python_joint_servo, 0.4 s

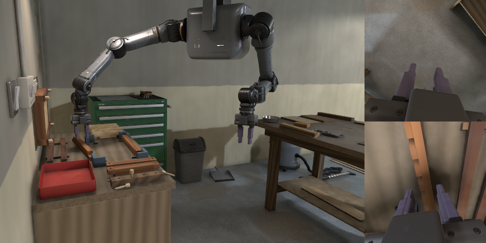R joints 69 52 -122 51 -41 17 38, 455 -570 75, 0 0 -100, 89 -46 0, 42. L joints -39 1 6 128 -22 -82 16, 227 260 126, 11 3 -99, -4 -100 -4, 35. Torso joints 630. Base. Camera 1429 626 458, -85 -49 -20, -51 86 2
right.servo_j([1.197, 0.900, -2.134, 0.889, -0.724, 0.295, 0.669])
right.gripper.move(0.042)
left.servo_j([-0.687, 0.011, 0.105, 2.242, -0.381, -1.440, 0.273])
left.gripper.move(0.035)
torso.move(0.630)
base.move(0.000, 0.000, 0.000)

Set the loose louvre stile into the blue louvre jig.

right.servo_j([1.181, 0.886, -2.132, 0.866, -0.714, 0.301, 0.670])
left.servo_j([-0.688, 0.009, 0.106, 2.242, -0.382, -1.440, 0.271])
